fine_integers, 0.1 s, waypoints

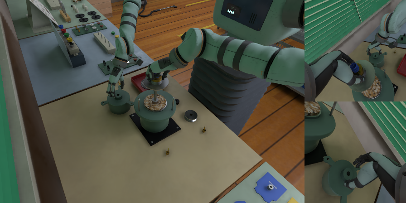R 550 -176 102, 0 0 -100, 90 43 -1, 52, tips 13 7 104, 20 72 106, 5 72 105. L 462 1 263, -10 -29 -95, -94 35 -1, 22, tips 13 -16 104, 12 -62 105, 6 -38 53. Base. Camera 761 421 686, -38 -57 -73, -84 54 2
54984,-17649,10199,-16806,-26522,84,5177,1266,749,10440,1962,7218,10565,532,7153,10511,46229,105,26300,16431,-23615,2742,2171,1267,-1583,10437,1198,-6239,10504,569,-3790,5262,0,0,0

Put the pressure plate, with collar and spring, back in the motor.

55002,-17664,10180,-16806,-26523,81,5187,1301,715,10438,1955,7196,10565,536,7131,10508,46259,61,23053,16338,-23470,2805,652,1474,-4482,9459,1643,-3307,9421,570,-3792,5254,0,-31,-6
